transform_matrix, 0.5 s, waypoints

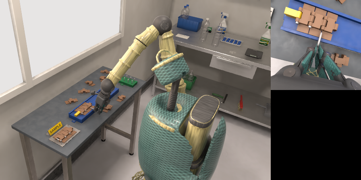R 525 25 51, 30 1 -95, 2 -100 0, 8. Base. Camera -268 1087 1100, 38 -75 -55, -86 -50 9
matrix: 0.953 0.020 0.304 0.525 0.018 -1.000 0.010 0.025 0.304 -0.004 -0.953 0.051; gripper: 0.008
base: 0.000 0.000 0.000

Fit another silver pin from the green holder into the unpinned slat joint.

matrix: 0.953 0.020 0.303 0.534 0.018 -1.000 0.010 0.024 0.303 -0.004 -0.953 0.049; gripper: 0.000
